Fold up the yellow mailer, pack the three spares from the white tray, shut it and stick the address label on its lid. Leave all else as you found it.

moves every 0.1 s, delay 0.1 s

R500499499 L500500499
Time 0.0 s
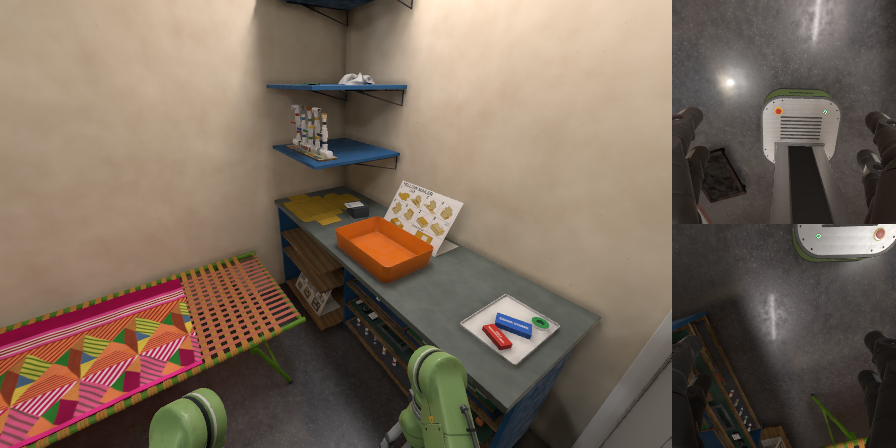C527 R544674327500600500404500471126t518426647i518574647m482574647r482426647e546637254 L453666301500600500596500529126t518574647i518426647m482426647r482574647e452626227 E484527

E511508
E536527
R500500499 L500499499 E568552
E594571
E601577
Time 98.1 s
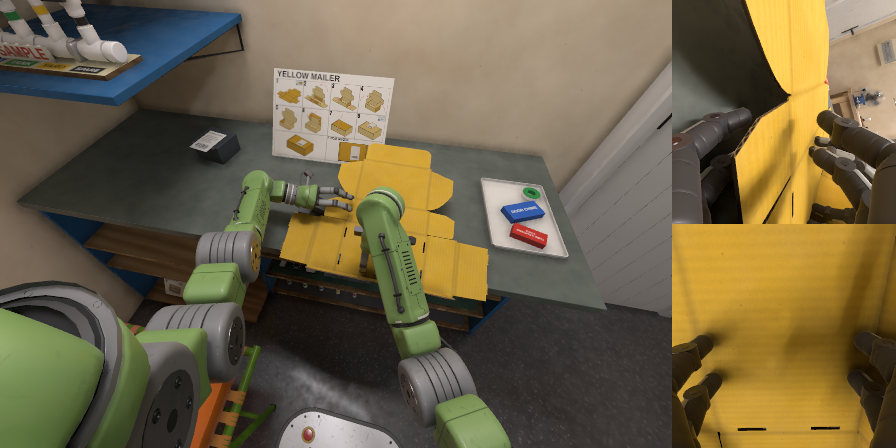C550 R527658360507595531478532408115t518435646i518566646m482564647r482436647e542627271 L510652394595531501529413460052t518534646i518466647m482466647r482534646e454608320 E514550

Ri500499500r500500499 L518499494
R501504499499500500500 L511499496
R501504500496500500500 L506499498
R501505501493500501500 L503499499
R501506502491500502500 L503499498
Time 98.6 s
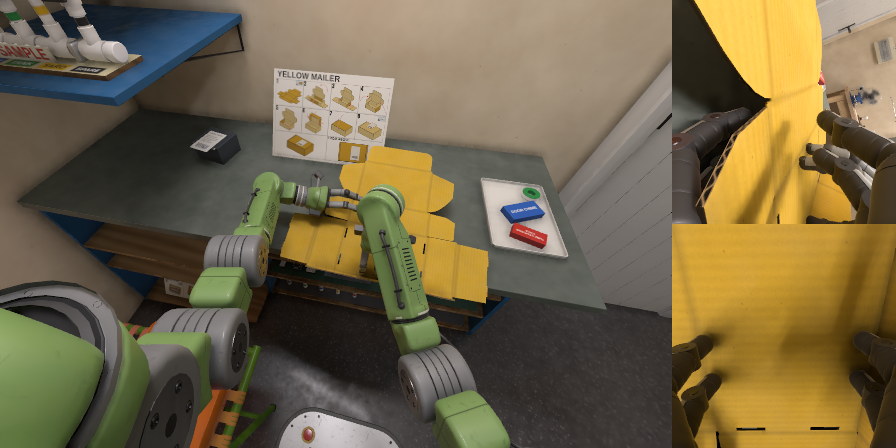C550 R528659360506597525478526406114t518435646i518565646m482566647r482436646e542625274 L516652393595531500528413460052t518534646i518466647m482466647r482534646e457610319 E514550

R501507503489500503500r500500501 L503499498
R502507503487500503500 L502499498
R502507502487500502500m500499500r500499501
R501506501488500502500
R501507501488500503500m500498500 Li500506499
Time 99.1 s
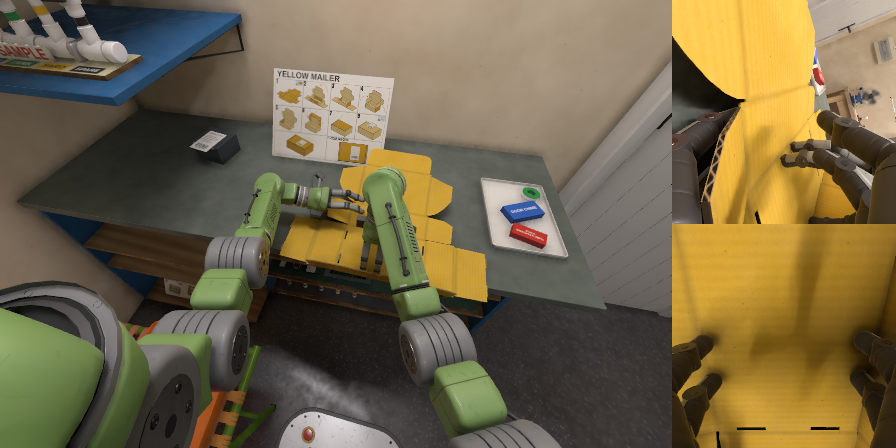C550 R528660362500600503477503403114t518435646i518565646m482566646r482436647e542616285 L516652392595531501528413460057t518534646i518461647m482464647r482534646e457610318 E514550

R501509500487500503500 Li500507499
R501509499 Li500508499m500504499
R501509498494500500500 L500500500i500507499
Lm500506498
Lm500506498
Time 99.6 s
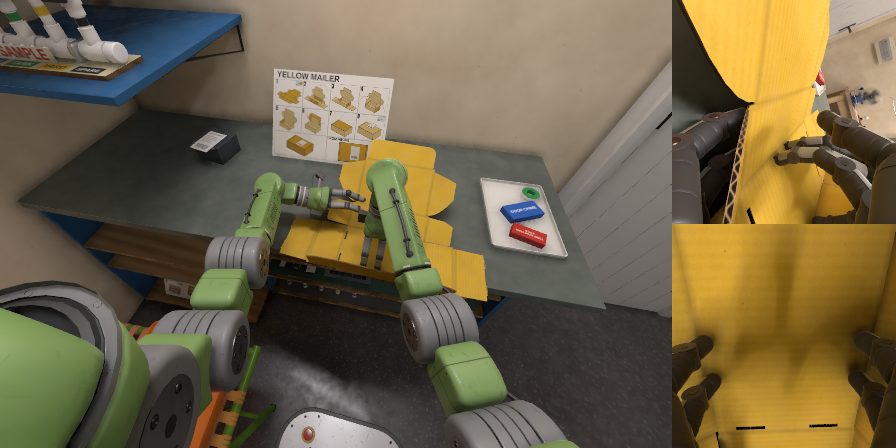C550 R528661363498600497477497403114t518435646i518565646m482565646r482435646e543612290 L516652393595531501528413460052t518534646i518466646m482463648r482534646e457610318 E514550

L500499499502501500500i500503500m500503498r500499500
L500499496510505501500t500496499i500507499m500507498r500494499
L499498492519508502500t500492499i500512498m500513497r500488498
L499497490523510502500t500489498i500517496m500518496r500484497
L498496490524511501500t500503501i500499500m500503499r500505501
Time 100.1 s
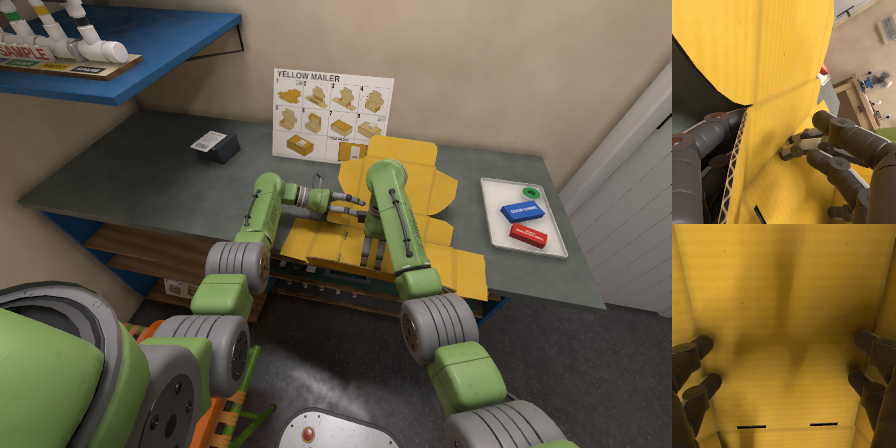C550 R528661362499600497477496403114t518435646i518565646m482565646r482436647e543612289 L516652389594533498524428435036t518525645i518472645m482468647r482521644e457613315 E514550

L498496489524512500500i500496501
L498498489524512500500i500494502
Rr500498500 L497500489524511499500m500503500
L497501490524511499500m500505499
L497502491523511499500i500508499m500506499
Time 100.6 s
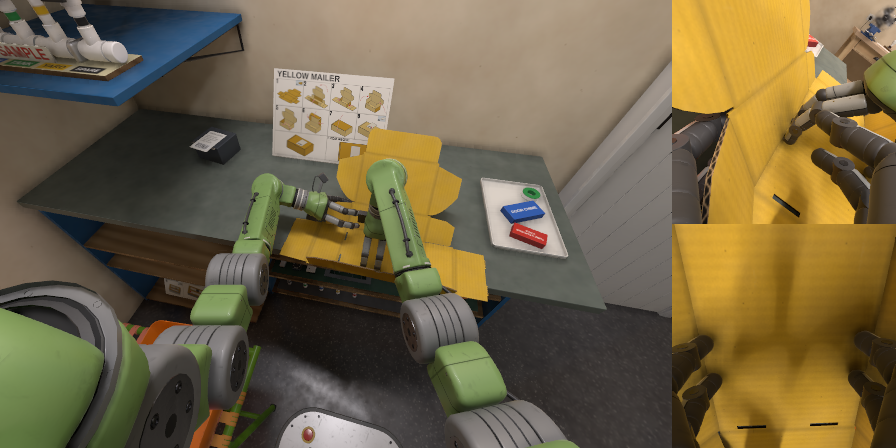C550 R528661362499600497477496403114t518435647i518565646m482565646r482436646e543612290 L515652385594534495509460409058t518533647i518459648m482464647r482533646e457617312 E514550

L498503492523512498500i500510499m500506499
L498503493524512498500i500512498m500506499
L498503494524511498500i500513498
L499503494524511498500i500514498
Rr500498501 L499504494524511498500i500513499m500502500
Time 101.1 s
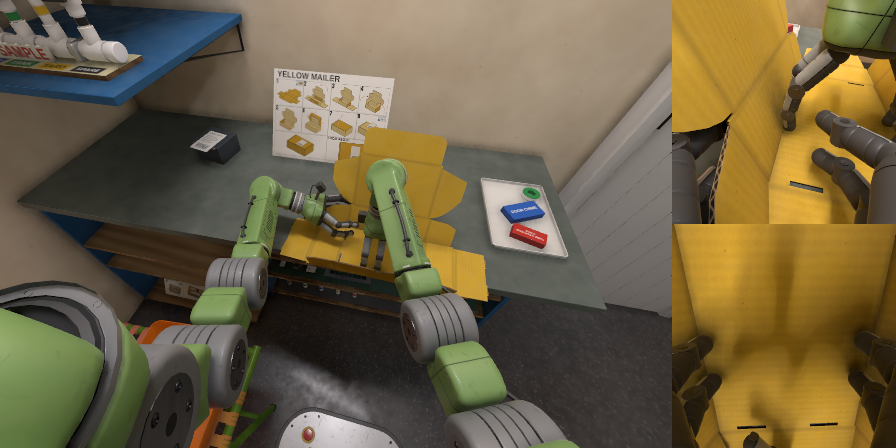C550 R528661362499600496477496403114t518435646i518565646m482565646r482435646e543612290 L513654382594534491489503401054t518533647i518463646m482470646r482533646e456619312 E514550

Rt500501500 L499504495524511498500i500513499m500498501
L498504495522511497500i500512499m500497501
L499502496514507498500i500512499
L501501497
Rt500499500r500499499 Li500514498
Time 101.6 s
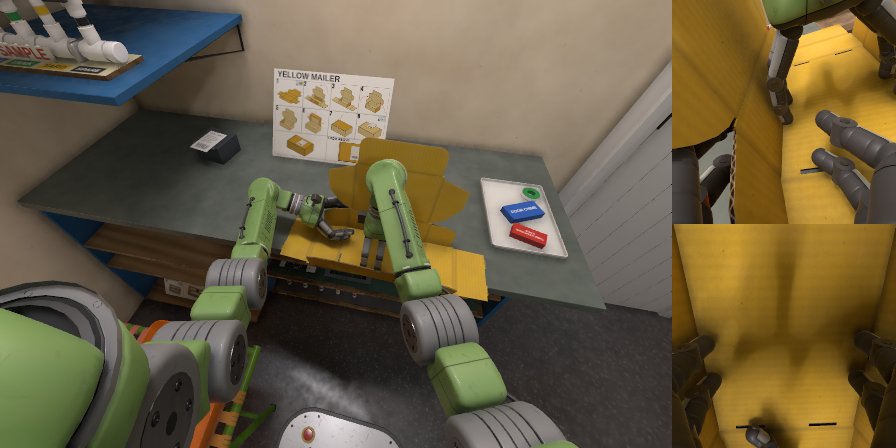C550 R528661362499600497477497403113t518436647i518565646m482565646r482435648e543613289 L512655381593534489477532408053t518533647i518464647m482468647r482533646e456620312 E514550

hold
R501507499t500502500i500496500m500497500 Li500515498
Rt500508500i500491500m500491500r500506499 L502501497502503500500
R501506500t500511500i500487500m500488500r500511499 L503502497503504500500i500516497
R502503501t500509500i500487500m500488500r500511499 L503504497503503500500
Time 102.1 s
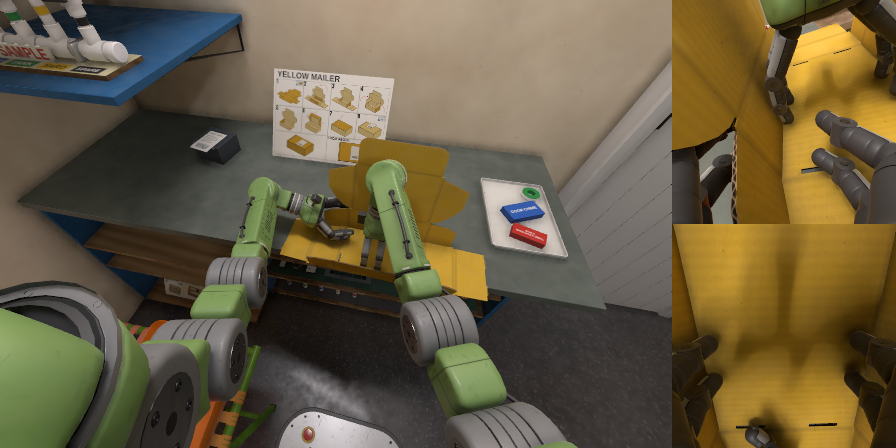C550 R528661362499600497477497403099t518442647i518557646m482557646r482441647e543613289 L512655381593534487475534409051t518533647i518465647m482468647r482533646e456619313 E514550

R502498499t500507500i500487500m500488500r500512500 L503506496i500516497
R502488492498502500500t500505500i500487500m500488500r500513500 L502507496
R504477486502506500500t500505500i500487500m500488500r500513500 L501506495
R516474483503514503500t500507500i500488500m500488500r500512500 L501507495i500510498
R530477484502522507500t500509500i500488500m500488500r500512500 Li500508499r500501501
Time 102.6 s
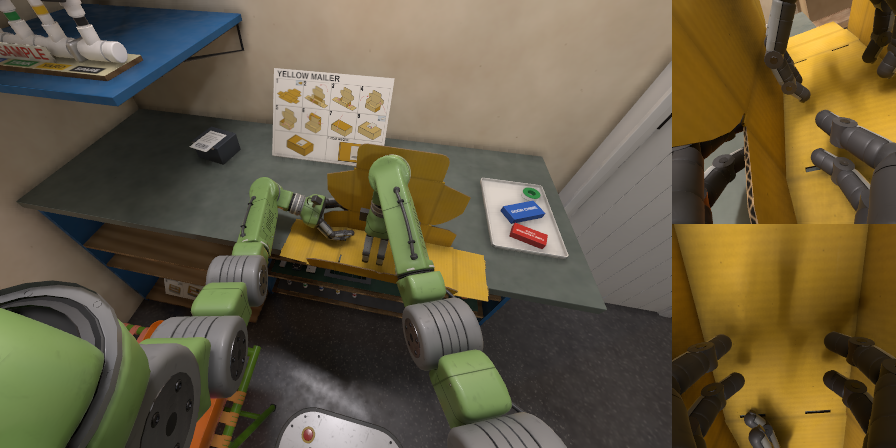C550 R531653358497600499467499406069t518452647i518537646m482539646r482460646e545611285 L512656381593534487474536410045t518533647i518472646m482467647r482531646e456619314 E514550

R540483485500527511500t500509500i500488500m500488500r500512500 Li500507499
R544488487499529513500t500509500i500488500m500488500r500512500 Li500506499
R544491488497529515500t500512500i500488500m500488500r500512500 Li500504499r500503501
R542494490494528517500t500512500i500488500m500488500r500512500 Li500503499
R539497493493527518500t500512500i500488500m500488500r500512500 Li500502499
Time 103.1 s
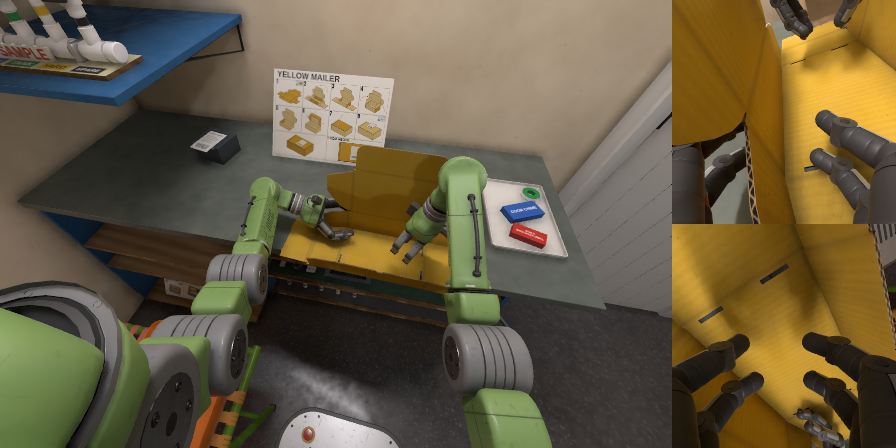C550 R551647352473596504427482434034t518469647i518519647m482521647r482478647e559609276 L512656381593534487474535410045t518533647i518471646m482467647r482531646e456618314 E514550

R537499494492526519500t500512500i500495500m500489500r500512500 Lr500504501
R536499494492525520500t500512500i500495500m500495500r500505500 Li500502500
R536499495492525520500t500512500i500496500m500496500r500505500 Lr500505501
R535501495493525520500t500504498i500491497m500492497r500508497 Li500502500
R535503497493525520500t500512494i500478490m500478490r500523490 Li500502500
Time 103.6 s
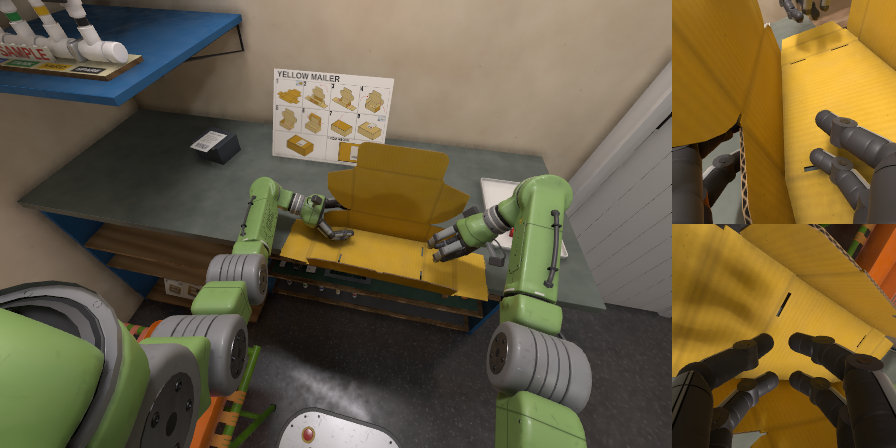C550 R570646350443582511419446477007t518487646i518509646m482510646r482489646e573605273 L512656381593534487474535410048t518533647i518469646m482467647r482531646e456618314 E514550

R535504501494526519500t500503500i500501500m500500501r500501500 Li500502500r500506501
R535505505495527517500t500506499i500495498m500492497r500507497 Li500502500
R534507508495528516500t500500501i500503502m500499500r500501500e518511494 Li500502500e501501499
R533508512495528515500t500500501i500505502m500504501r500497501
R527509522497527513500 Lr500507501
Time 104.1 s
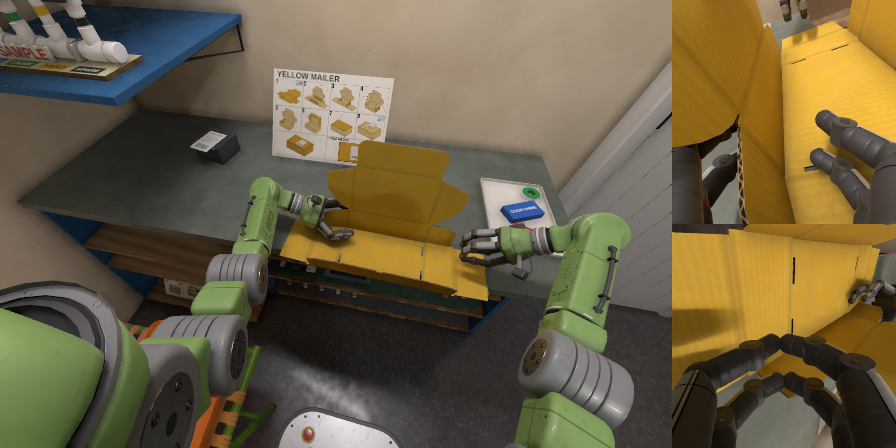C550 R588649354431563535441422521000t518490646i518506645m482507646r482492645e584608271 L512656381593534487474535410049t518533647i518467647m482467647r482531646e455618314 E514550

R520510533498525510500t500500501m500503501 Li500502499
R510510543499520505500i500502501
R499508547500513501500r500499501 Lr500508502
R482505535501501499500
R469503517501491498500 Li500503500r500509502
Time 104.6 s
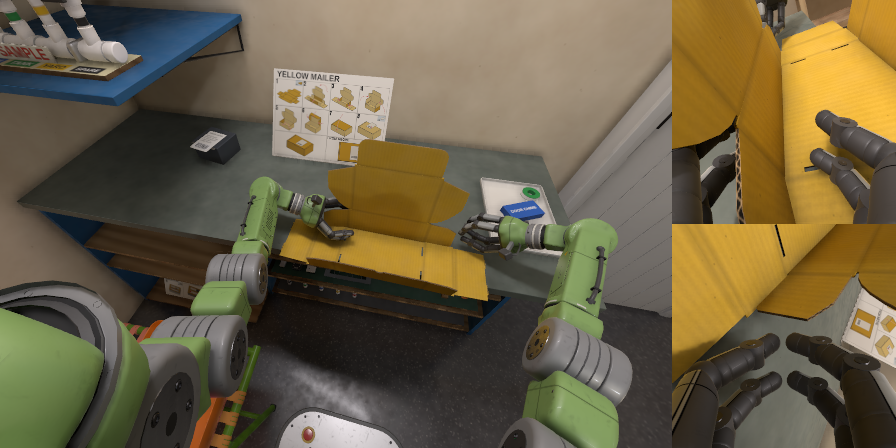C550 R591653374436557552457418537004t518490647i518510647m482510647r482490647e587609279 L512656381593534487474535410050t518533647i518467646m482467647r482532647e455618314 E514550

R471501494501491498500
R480499477500495499500 Lr500509501
R483500471500494500500
R480500473500491500500
R475500479500485500500
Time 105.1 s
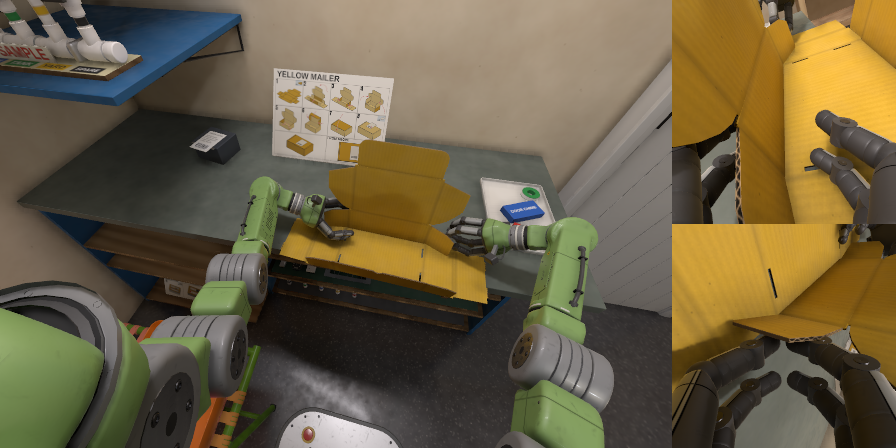C550 R579653365430557543451418530004t518490647i518510647m482510647r482490647e581612273 L512656381593534486474535410050t518533647i518467647m482467647r482532647e455618314 E514550

R471500483500480500500 Lr500510501
R470500484500481501500i500501500
R469500485500485501500
R468500490500490500500
R469499497500495500500
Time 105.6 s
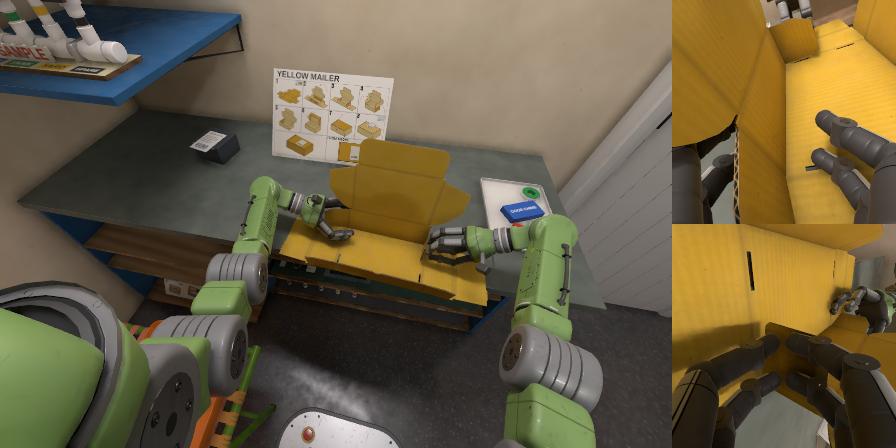C550 R563653356421557522445418515004t518490647i518510646m482508646r482490647e576611274 L512655381593534486474535410050t518533647i518467647m482467647r482532646e455618314 E514550

R473500508 Lr500510501
R480500518m500503501 Li500504499
R488500521
R495499516500500500500m500503501
R504499495m500503501
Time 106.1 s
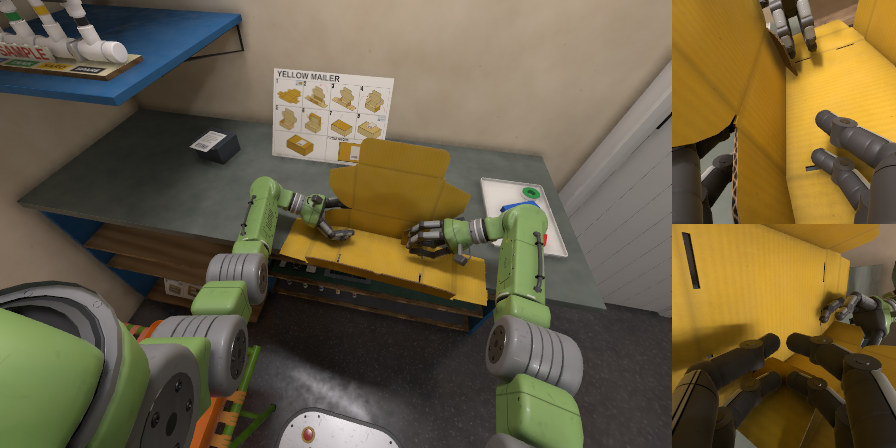C550 R554654364420557520445418514005t518490647i518510646m482510646r482490647e574610280 L512655381593534487474535410050t518533647i518466647m482467647r482533646e456618314 E514550

R513499477
R523500476
R530499488500501500500 Li500505499
R535500503500507500500
R535500513500512500500m500499500
